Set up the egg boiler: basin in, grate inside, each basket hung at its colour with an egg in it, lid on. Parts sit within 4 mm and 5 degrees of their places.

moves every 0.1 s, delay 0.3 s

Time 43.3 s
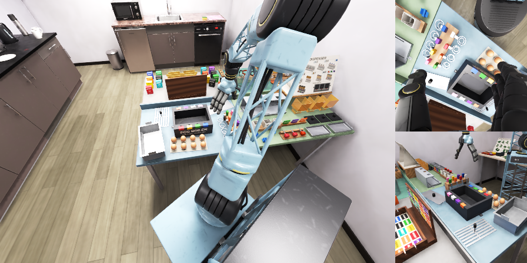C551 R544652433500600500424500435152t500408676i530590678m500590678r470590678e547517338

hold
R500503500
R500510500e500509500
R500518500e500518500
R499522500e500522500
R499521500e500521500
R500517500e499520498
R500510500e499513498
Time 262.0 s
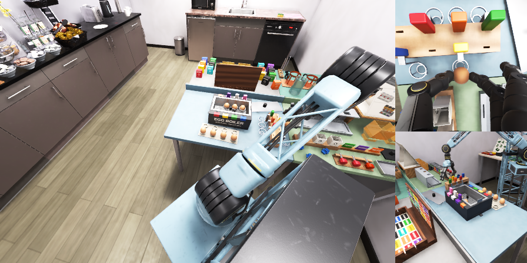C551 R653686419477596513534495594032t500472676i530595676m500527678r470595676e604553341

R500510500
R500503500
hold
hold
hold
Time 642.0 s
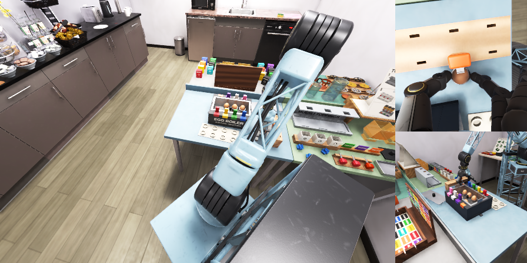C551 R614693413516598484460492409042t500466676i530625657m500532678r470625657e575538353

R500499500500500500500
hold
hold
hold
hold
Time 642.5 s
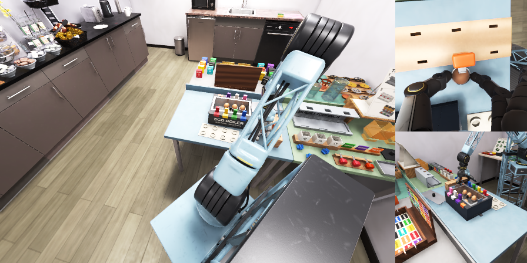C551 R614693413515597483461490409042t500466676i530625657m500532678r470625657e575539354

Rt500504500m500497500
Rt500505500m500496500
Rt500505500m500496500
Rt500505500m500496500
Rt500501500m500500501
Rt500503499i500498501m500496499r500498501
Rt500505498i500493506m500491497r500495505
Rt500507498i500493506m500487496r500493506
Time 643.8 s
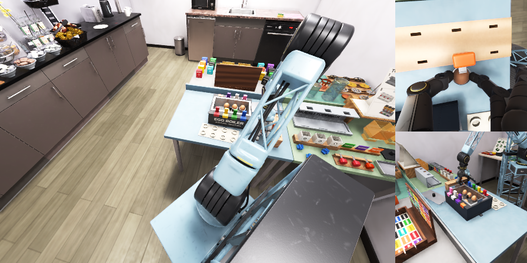C551 R614693413516597483461490409032t500472676i530616664m500527678r470616664e575539354

Ri500492505r500492505
R500499500i500492505r500492505
R500498500i500492504r500492505
R500498500501500500500i500493504r500494503
R499498499503501498500i500494503
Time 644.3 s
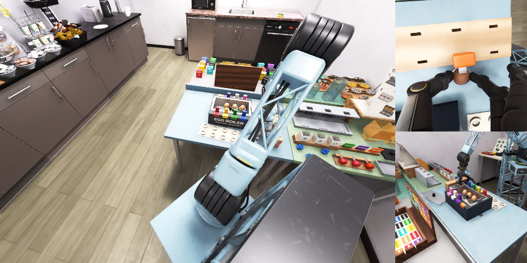C551 R614693413516597483461490409032t500472676i530604672m500527678r470604672e575539354

R499499498505503497500
R498499498506503496500i500497501r500497501
R499500498505503496500
R498500498504502497500
R499500499
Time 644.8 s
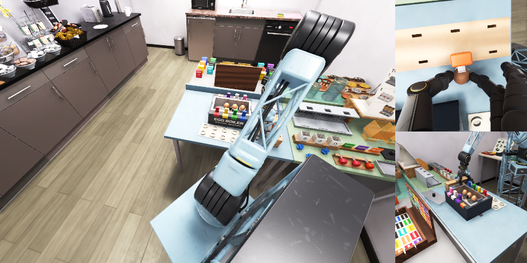C551 R614692413519598489458498409032t500472676i530595676m500527678r470597675e572536352

R500501499
hold
hold
hold
hold
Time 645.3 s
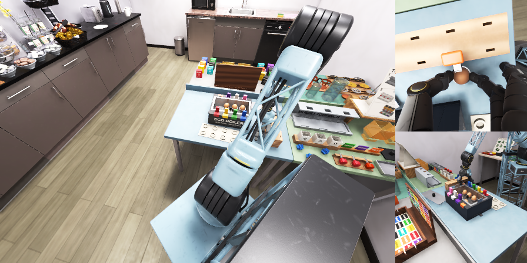C551 R613693412521597492456502410032t500472676i530594676m500527678r470595676e570535352

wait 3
R500500500
R500501500
hold
R500501500
R500501500500504500500
R500501500500508500500
R499501500500509500500
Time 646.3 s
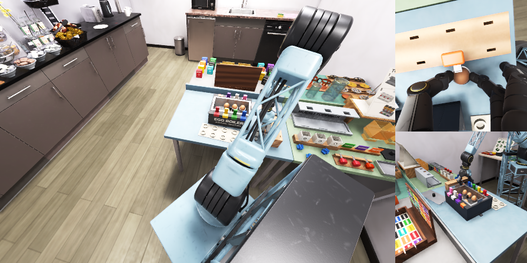C551 R613693412521597492456502410032t500472676i530594676m500527678r470595676e570535352

R499500500500508500500
R500500500500505500500
hold
R500501500500498500500
R500501500500495500500
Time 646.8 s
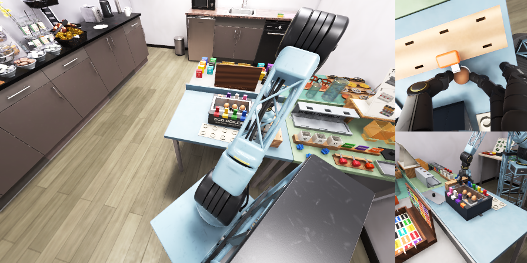C551 R613693412520597489444502417032t500472676i530594676m500527678r470595676e570536354

R500500499500496500500
hold
hold
hold
hold
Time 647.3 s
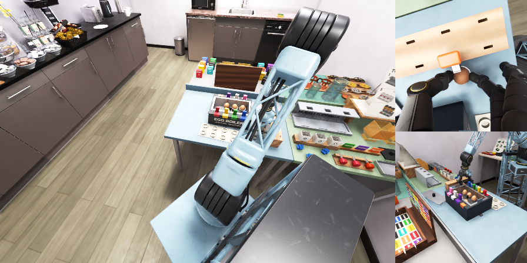C551 R613693412520597490448502414032t500472676i530594676m500527678r470595676e570535353

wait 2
R500501500500498500500
R500501500500496500500
R500501500500492500500
R500501499500490500500
R500501499500493500500
R500501500500499500500
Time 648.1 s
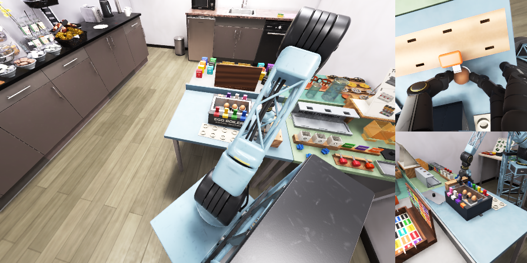C551 R614693412521597492456502410032t500472676i530594676m500527678r470595676e570535353

R500501501500506500500
R500501501500510500500
R500501500500507500500
R499501500500503500500
hold
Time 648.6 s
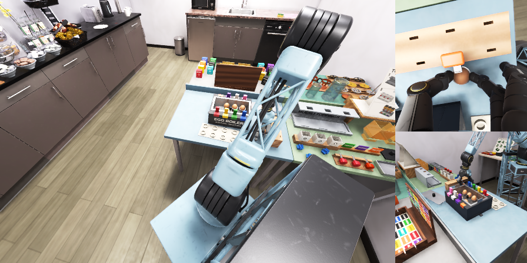C551 R614693412521597491452502412032t500472676i530594676m500527678r470595676e570535353

hold
R500501500
hold
hold
hold
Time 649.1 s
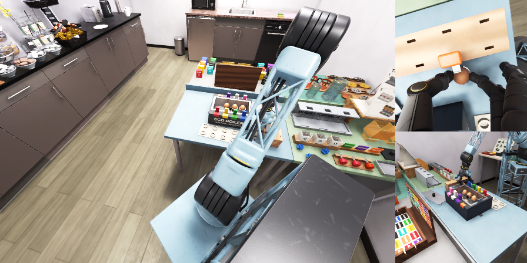C551 R614693412521597491450502413032t500472676i530594676m500527678r470595676e570535353

R500500500
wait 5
Rt500504499m500494499
Rt500499500m500499500
Rm500501500
Rt500499500
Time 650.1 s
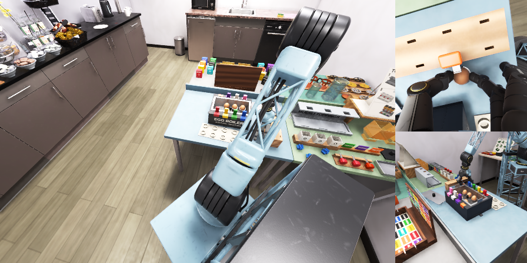C551 R614693412521597491450502413032t500472676i530594676m500527678r470595676e570535353

Rt500499500m500501500
Rt500498500m500501500
Rt500497500m500503500
Rt500497500
Rt500497500i500506497r500505497
Ri500516491m500500499r500516491
Ri500517491m500499500r500517491
Ri500516490r500516490
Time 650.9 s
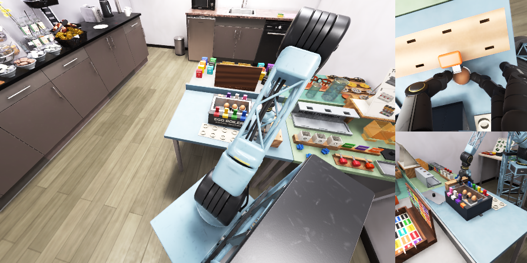C551 R614693412521597491450502413041t500468676i530595676m500532678r470596676e570535353

Ri500514490m500500501r500514490
Ri500513490r500512491
Rr500509493
hold
Ri500502498
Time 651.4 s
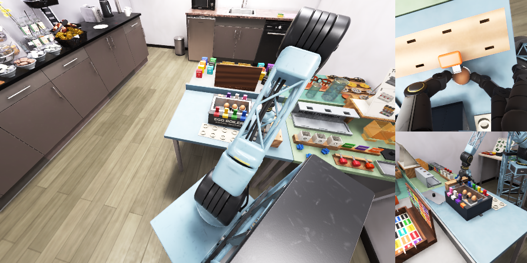C551 R614693412521597491450502413042t500466676i530619661m500531678r470620661e570535353

R499495500
R499488500i500501499
R500479500500503501500
R501470500501507503500
R502459499502513505500
R502448498503521508500
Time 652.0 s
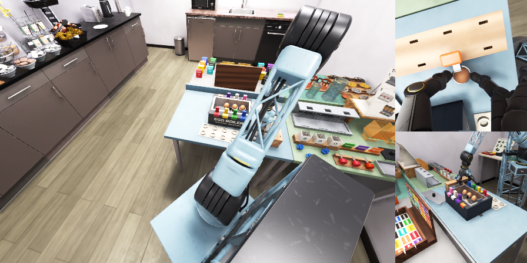C551 R613690412521597490450502414042t500466676i530624657m500531678r470624657e569533351

R504448498505527510500
R508458495508530511500
R511473492509531511500
R513486489510532510500
R514496488511532508500
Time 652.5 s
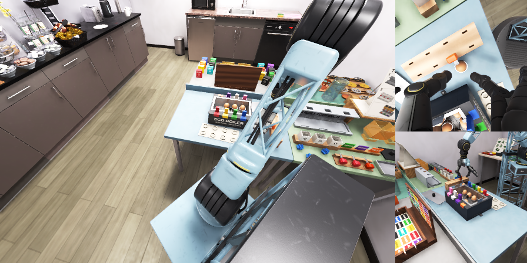C551 R615665411503600494419499441042t500466676i530625657m500531678r470624657e568524336

R515500486512531507500
R514503487512530505500
R511507489512527503500
R507512492510522502500e500496490
R504514495507515501500e501499498
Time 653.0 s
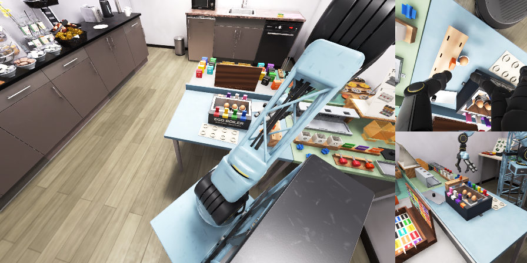C551 R621661406492599514401493490042t500466676i530625657m500531678r470624657e571521324

R502512498504508500500e502501500
R501506498
R500501499500501500500
hold
hold
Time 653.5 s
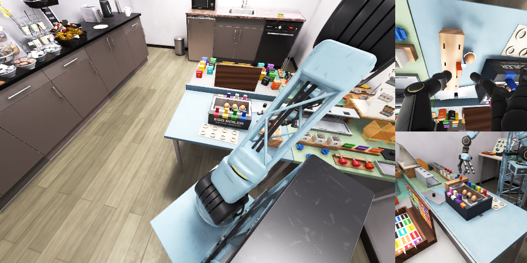C551 R624667404496596529402490519042t500466676i530625657m500531678r470624657e572520322

hold
R500501502496500501500t500502500m500497500
R501503506491500502500t500505500m500494500
R501504509488500503500t500509500
R502504508488500503500t500505500m500494500
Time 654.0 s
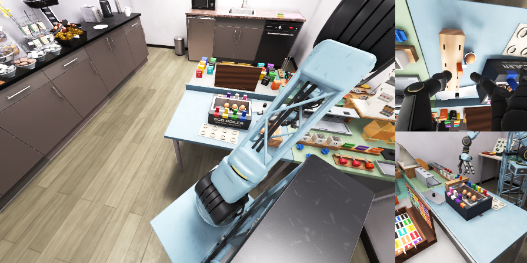C551 R624667404496596527402490520041t500466676i530625657m500531678r470624657e571520324

R502503507488500502500t500505500m500494500
R502504508487500502500t500501500m500497499
R501504508487500503500t500505499i500497503m500493498r500499501
R501505508488500503500t500503500i500500501m500499500r500500499
R501508506490500502500t500502499m500497499
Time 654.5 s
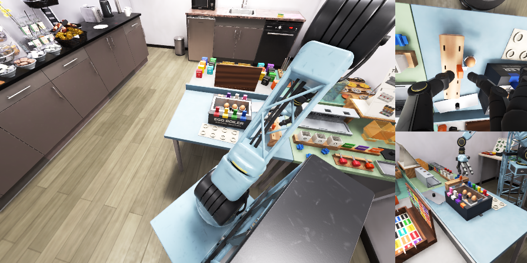C551 R625669407491599508403490521026t500474676i530625657m500523678r470624657e572527338

R500512505492500501500t500504499i500497503m500494498r500498502
R501514502t500500501i500500499m500499500r500503497
R501513501499500500500t500500501m500502501
R500508500m500504502
Ri500503497r500505496
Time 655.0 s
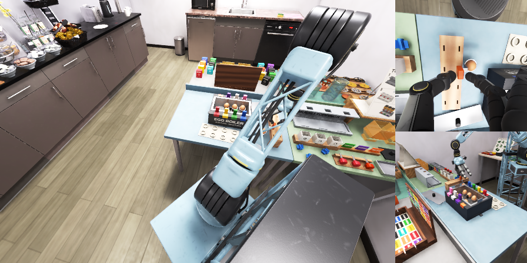C551 R625673410487599489403490524017t500477675i530622659m500517676r470620661e575535348

Ri500503497r500503497
Ri500503497r500504496
Ri500503497r500501498
Ri500503497r500501499
Rt500502500i500507494m500498500
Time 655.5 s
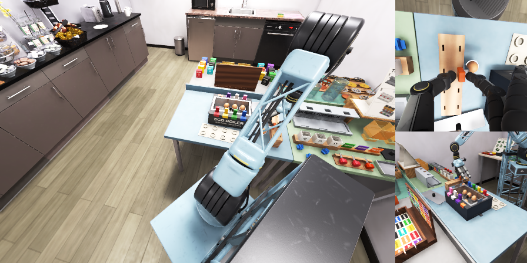C551 R626676410487599489403490523020t500477676i530619662m500520678r470623658e576536349

R500500499t500505500m500495500
R499500498t500505500
Rt500505500m500494500
Rt500505500m500499500
Rt500503499i500499500m500495498r500498502
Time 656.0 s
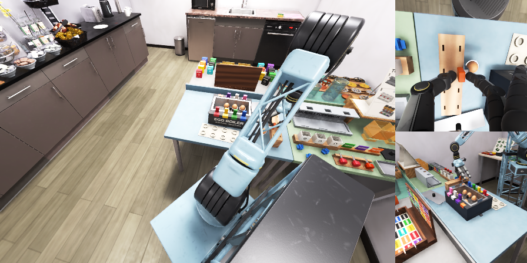C551 R625676410487599489403490523014t500480676i530623658m500517678r470625657e576536349

Ri500496503m500494497r500494505
R500500500i500495504r500493506
Ri500498502m500495498r500492506
Ri500501500r500492506
hold
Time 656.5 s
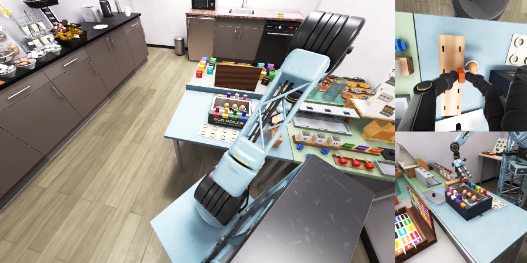C551 R625676410487599489403490523012t500481676i530617664m500516678r470620661e576536349

Rr500495503
Ri500497502r500497502
Ri500496503
hold
Rt500504498i500497502m500494498
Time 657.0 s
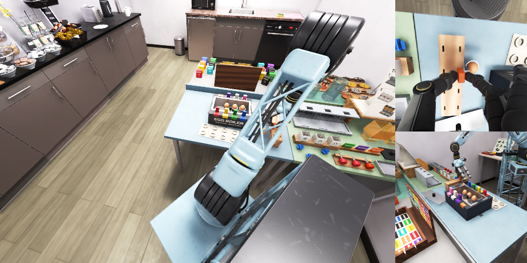C551 R625676410487599489403490523012t500481676i530617664m500516678r470611667e576536349

Rt500508496i500497502m500487495r500499501
Rt500513494i500495503m500480491r500495503
Rt500514494i500493505m500478490r500492505
Ri500492505r500492505
Ri500492505r500492505
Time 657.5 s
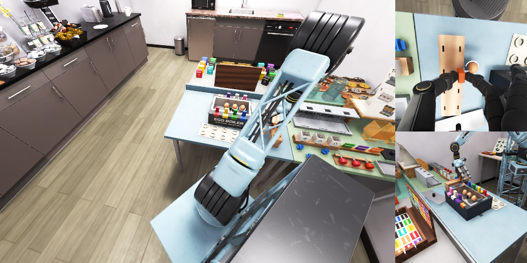C551 R625676410487599489403490523010t500482675i530610668m500516678r470608669e576536349

Ri500495503r500493504
Ri500496502
R500496500
R500493500
R499491500i500497501r500498500
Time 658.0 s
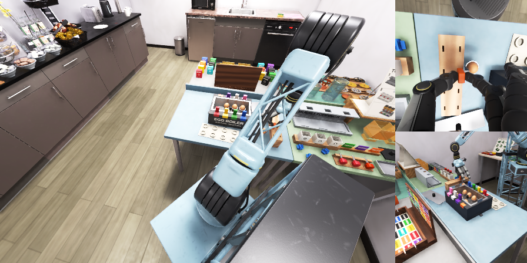C551 R625676410487599489403490523010t500482675i530602674m500515678r470599675e576536349

R499491500
R499491500i500497501r500498501
R500490500i500497501r500499501
R500488500
R500486499
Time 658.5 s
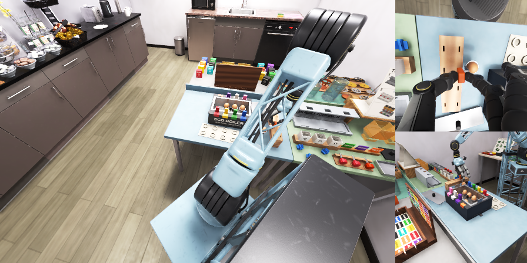C551 R625672410487599489403490523010t500482675i530597675m500515678r470596676e574534348

R500486499
R500488500
R499493500
hold
hold
